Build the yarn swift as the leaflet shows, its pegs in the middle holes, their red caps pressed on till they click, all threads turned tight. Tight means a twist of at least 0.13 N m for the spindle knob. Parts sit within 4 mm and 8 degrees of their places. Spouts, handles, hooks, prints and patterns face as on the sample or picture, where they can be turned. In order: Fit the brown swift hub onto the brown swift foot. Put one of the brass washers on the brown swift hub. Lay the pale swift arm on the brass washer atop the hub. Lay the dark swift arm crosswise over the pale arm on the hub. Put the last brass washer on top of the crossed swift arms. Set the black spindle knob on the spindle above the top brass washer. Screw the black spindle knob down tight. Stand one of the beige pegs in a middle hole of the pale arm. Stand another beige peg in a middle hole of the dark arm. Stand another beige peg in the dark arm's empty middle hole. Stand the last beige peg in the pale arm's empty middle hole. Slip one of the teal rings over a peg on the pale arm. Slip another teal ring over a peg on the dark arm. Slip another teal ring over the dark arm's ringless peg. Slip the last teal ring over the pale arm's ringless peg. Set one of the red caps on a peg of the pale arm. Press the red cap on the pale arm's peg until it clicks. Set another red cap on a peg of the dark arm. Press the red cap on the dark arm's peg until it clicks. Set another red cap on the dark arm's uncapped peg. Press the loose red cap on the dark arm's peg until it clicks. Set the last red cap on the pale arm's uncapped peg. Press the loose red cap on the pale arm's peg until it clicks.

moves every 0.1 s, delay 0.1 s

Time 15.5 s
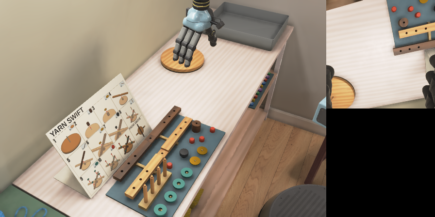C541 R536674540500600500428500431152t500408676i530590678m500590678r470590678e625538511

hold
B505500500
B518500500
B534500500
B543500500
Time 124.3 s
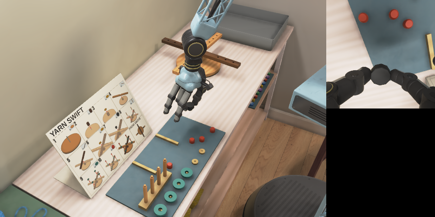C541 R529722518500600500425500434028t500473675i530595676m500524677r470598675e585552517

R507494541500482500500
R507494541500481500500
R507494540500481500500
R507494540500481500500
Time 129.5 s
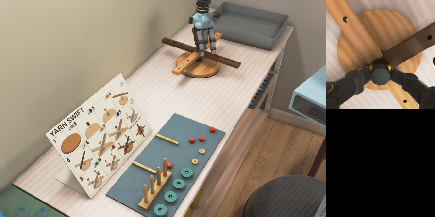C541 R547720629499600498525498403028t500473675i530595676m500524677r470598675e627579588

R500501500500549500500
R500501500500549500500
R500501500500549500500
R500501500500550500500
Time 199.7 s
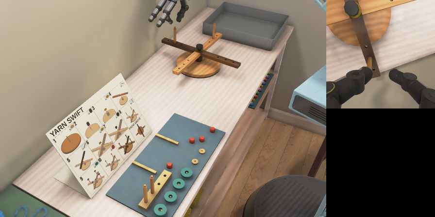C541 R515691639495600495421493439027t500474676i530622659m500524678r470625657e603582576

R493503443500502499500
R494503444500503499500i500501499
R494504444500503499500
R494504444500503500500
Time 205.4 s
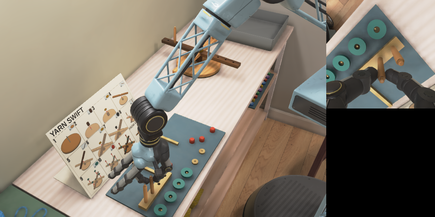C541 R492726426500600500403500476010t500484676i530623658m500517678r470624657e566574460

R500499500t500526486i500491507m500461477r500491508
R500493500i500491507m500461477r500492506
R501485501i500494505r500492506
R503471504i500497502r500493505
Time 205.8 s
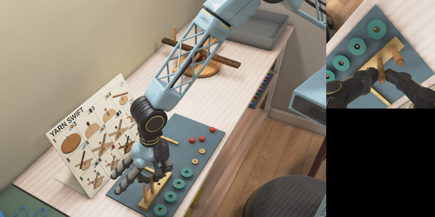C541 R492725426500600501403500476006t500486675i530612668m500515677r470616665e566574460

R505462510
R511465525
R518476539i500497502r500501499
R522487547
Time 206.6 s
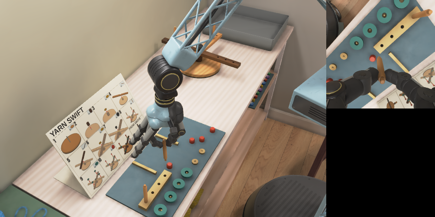C541 R504708451499600500403499476006t500486675i530606672m500515677r470603673e580554476

R524495551
R524496550
R524496550
R524496551
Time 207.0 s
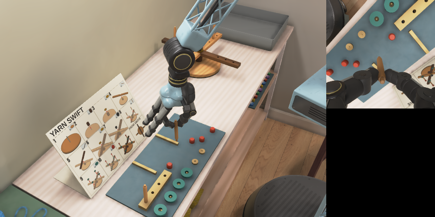C541 R515706473500600500403500476006t500486675i530606672m500515677r470603673e587547488

R524495551
R524495551
R524496550
R524496550
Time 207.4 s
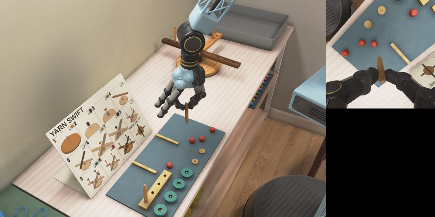C541 R525704495500600500403500476006t500486675i530606672m500515677r470603674e594542500

R525496550
R525495551
R524495551
R524496551
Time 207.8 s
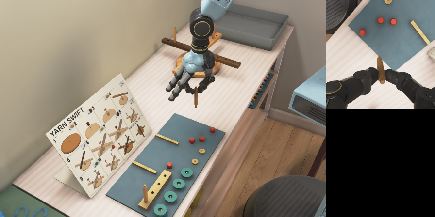C541 R535702517500600500403500476006t500486675i530606672m500515677r470603674e602538511

R524496551
R524496551
R524496550
R524496550
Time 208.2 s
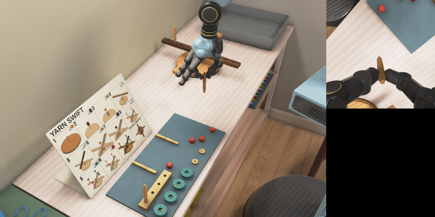C541 R545700539500600500403500476006t500486675i530606672m500515677r470603674e609536521

R524496551
R524496551
R525496550
R524495550
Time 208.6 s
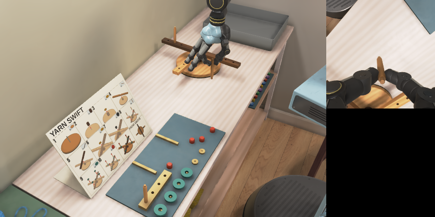C541 R555699561500600500403500476006t500486675i530606672m500515677r470603674e617536531

R524495551
R524496551
R524496550
R524496550
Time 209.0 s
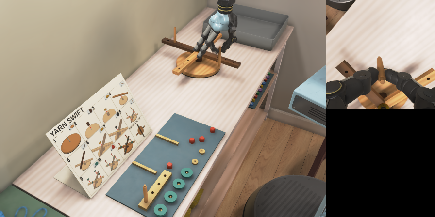C541 R566697583500600500403500476006t500486675i530606672m500515677r470603674e624537540

R524497549
R521505543
R516513533
R508516519
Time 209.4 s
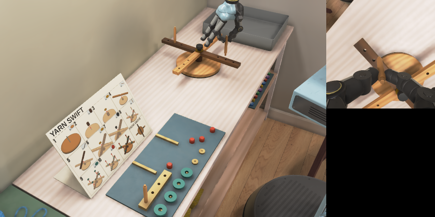C541 R576697603500600499403500476006t500486675i530606672m500515677r470603674e630540550

R503514507
R501508502
hold
hold
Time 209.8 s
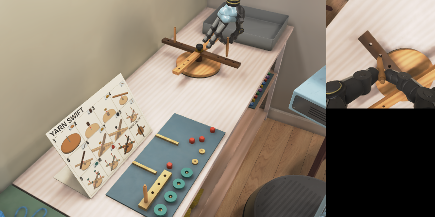C541 R578702608500600500403500476006t500486675i530606672m500515677r470603674e629544555

hold
hold
hold
hold
R501504499499500503500
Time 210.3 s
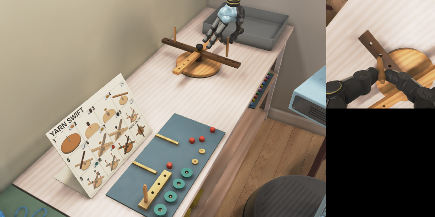C541 R578702608500600500403500476006t500486675i530606672m500515677r470603674e629544555

R502508499499500505500
R504509500499500505500
R502508499
R502509499501500503500
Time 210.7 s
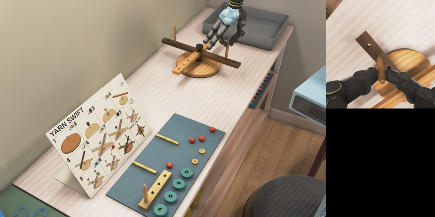C541 R579705608495600499403494476006t500486675i530606672m500515677r470603674e632545558

R502509498502500503500
R503509499
R501508499501500502500
R500505499
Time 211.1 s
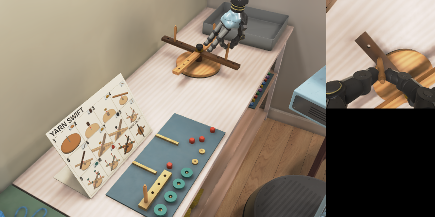C541 R579709608491600501403492476006t500486675i530606672m500515677r470603674e633546559

R501502499
hold
hold
R500504500
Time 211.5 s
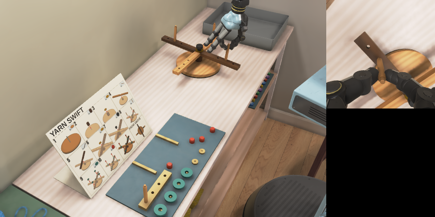C541 R579710608490600501403491476006t500486675i530606672m500515677r470603674e633546560

R500507500
R499508500
R499508500
hold
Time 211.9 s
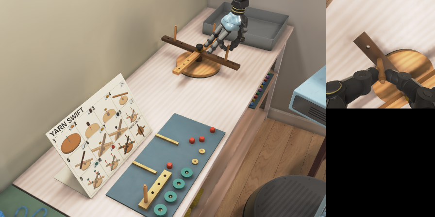C541 R579712608490600501403491476006t500486674i530606672m500515677r470603674e633547561

hold
Rt500524488
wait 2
R500500500
R499497500499500499500t500518492m500469484r500504498
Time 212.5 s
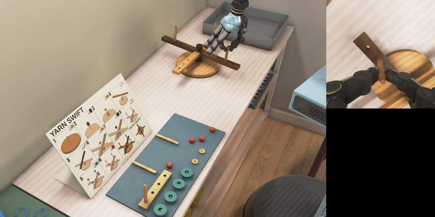C541 R579712608490600501403491476006t500486674i530606672m500515677r470603674e632547561

R498495501498500498500t500506498m500489496r500501499e493499496
R497494501498500497500t500500499m500500501r500499500e492499495
Rt500500499m500501500r500499501
R500498500t500500499
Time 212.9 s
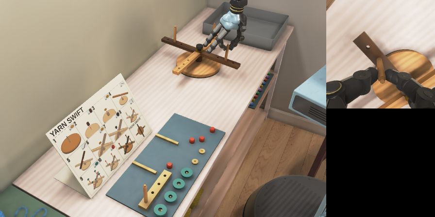C541 R579710608493600499403493476008t500485675i530606672m500516678r470603673e631547560

Rt500500499m500500499
Rt500496500i500502498m500502499r500502499
Rt500491501i500508495m500507500r500508494
Rt500490501i500511492m500508500r500514490
